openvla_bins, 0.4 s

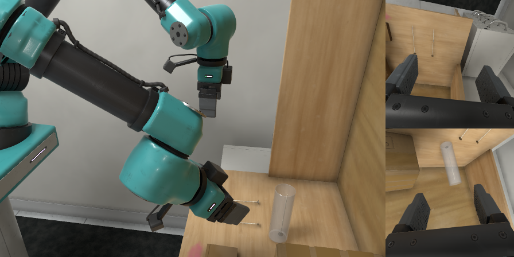R 62 131 648, 63 36 68, -48 -51 71, 72. L 44 -64 863, 0 87 49, 18 -48 86, 94. Camera 623, 0 -87 -49

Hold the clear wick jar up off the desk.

173 148 166 139 122 76 195 128 174 126 128 126 127 255
